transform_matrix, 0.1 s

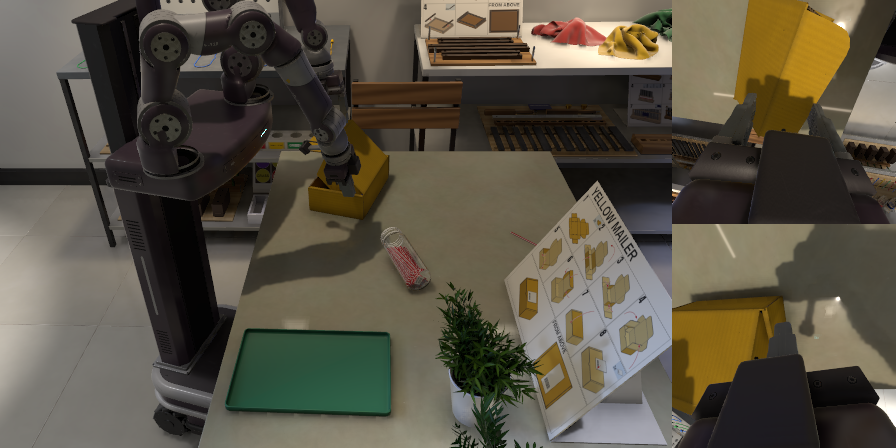R 370 71 856, 10 31 -94, 1 -95 -31, 0. L 273 230 971, 16 -1 -99, -98 -13 -16, 70. Base. Camera 756 -1139 1628, -27 78 -57, 95 31 -3
right matrix: 0.995 0.010 0.102 0.370 -0.022 -0.950 0.313 0.071 0.100 -0.313 -0.944 0.856; gripper: 0.000
left matrix: 0.129 -0.978 0.162 0.273 -0.991 -0.132 -0.005 0.230 0.026 -0.160 -0.987 0.971; gripper: 0.070
base: 0.000 0.000 0.000

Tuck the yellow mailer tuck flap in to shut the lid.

right matrix: 0.995 0.010 0.101 0.370 -0.023 -0.949 0.313 0.071 0.099 -0.314 -0.944 0.856
left matrix: 0.022 -0.985 0.172 0.273 -1.000 -0.022 0.001 0.220 0.002 -0.172 -0.985 0.970
